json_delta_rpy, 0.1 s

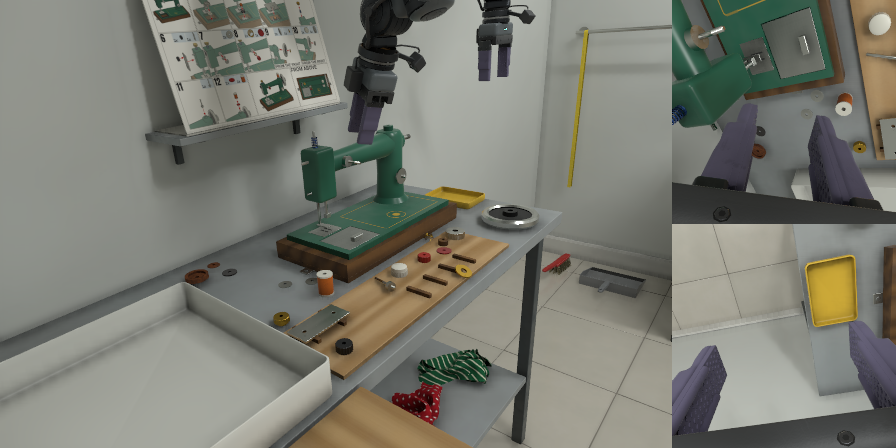R 158 -365 330, 0 0 -100, 0 100 0, 94. L 146 190 284, 33 1 -95, -83 48 -28, 41. Base. Camera -430 854 449, 66 -66 -36, -73 -68 -7

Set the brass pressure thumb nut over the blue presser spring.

{"left": {"position": {"x": -3.3, "y": 17.6, "z": -15.9}, "rotation": {"roll": 0.8, "pitch": 1.7, "yaw": -2.4}}}
